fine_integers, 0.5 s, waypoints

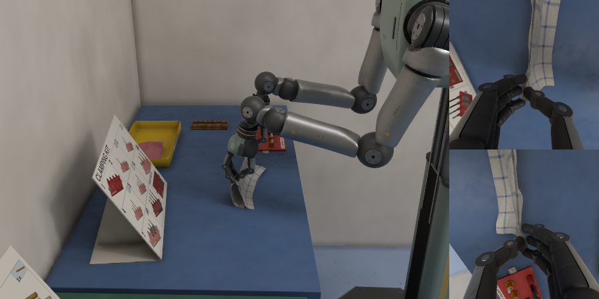R 536 -132 939, 22 3 -97, 96 -16 21, 0, tips 0 -8 143, 23 5 145, 0 10 147, -23 2 144. L 574 94 940, 22 -4 -97, -96 17 -23, 0, tips 0 7 143, 23 -5 145, 0 -11 147, -23 -3 144. Base. Camera 492 1481 1699, 7 -90 -43, -100 -7 -2
53627,-13152,93915,22891,19475,2863,30,0,-765,14260,2303,467,14453,0,1035,14651,-2303,179,14396,57391,9416,93980,-19120,22900,-2628,27,0,740,14264,2303,-539,14491,0,-1057,14689,-2303,-330,14442,0,0,0

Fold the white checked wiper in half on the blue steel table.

61256,-14586,88415,23525,19999,1278,50,0,-134,13941,2303,297,14385,0,303,14397,-2303,159,14396,64983,8482,88480,-19729,23635,-1229,20,0,-64,13961,2303,-284,14397,0,-160,14388,-2303,-282,14432,-14,4,0
